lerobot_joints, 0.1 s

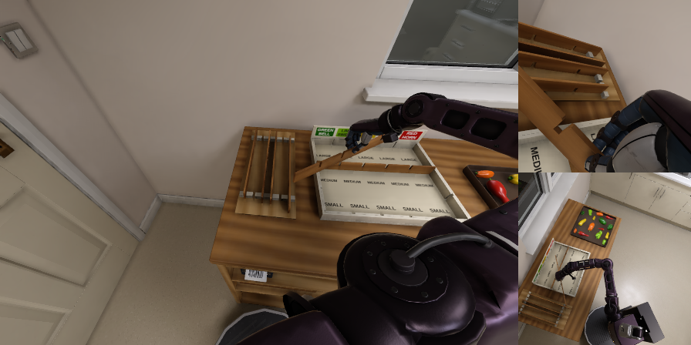R joints 66 112 -81 98 111 -40 -23, 325 -539 179, 0 0 -100, 100 1 0, 1, tips 15 34 104, 18 48 104, 4 47 106, -10 46 102, -23 54 92. Torso joints 687. Base. Head -34 49. Camera 114 -48 585, 54 -37 -75, -56 -83 0
{"j1.pos": 65.6, "j2.pos": 112.0, "j3.pos": -80.5, "j4.pos": 97.8, "j5.pos": 111.0, "j6.pos": -40.4, "j7.pos": -22.9, "grip.pos": 1, "thumb_x.pos": 14.6, "thumb_y.pos": 33.8, "thumb_z.pos": 104.5, "index_x.pos": 17.8, "index_y.pos": 47.9, "index_z.pos": 104.3, "middle_x.pos": 4.0, "middle_y.pos": 46.9, "middle_z.pos": 106.0, "ring_x.pos": -9.8, "ring_y.pos": 46.5, "ring_z.pos": 101.7, "little_x.pos": -23.3, "little_y.pos": 53.7, "little_z.pos": 92.0, "t1.pos": 686.8, "forward.pos": 0.0, "left.pos": 0.0, "turn_left.pos": 0.0, "pan.pos": -34.4, "tilt.pos": 48.8}

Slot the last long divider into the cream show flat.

{"j1.pos": 61.1, "j2.pos": 120.3, "j3.pos": -82.6, "j4.pos": 100.5, "j5.pos": 107.8, "j6.pos": -34.0, "j7.pos": -11.0, "grip.pos": 0, "thumb_x.pos": 15.5, "thumb_y.pos": 47.9, "thumb_z.pos": 99.1, "index_x.pos": 17.2, "index_y.pos": 39.8, "index_z.pos": 101.2, "middle_x.pos": 4.0, "middle_y.pos": 41.2, "middle_z.pos": 103.4, "ring_x.pos": -10.2, "ring_y.pos": 46.6, "ring_z.pos": 101.5, "little_x.pos": -23.2, "little_y.pos": 53.6, "little_z.pos": 92.0, "t1.pos": 686.1, "forward.pos": 0.0, "left.pos": 0.0, "turn_left.pos": 0.0, "pan.pos": -34.4, "tilt.pos": 48.8}
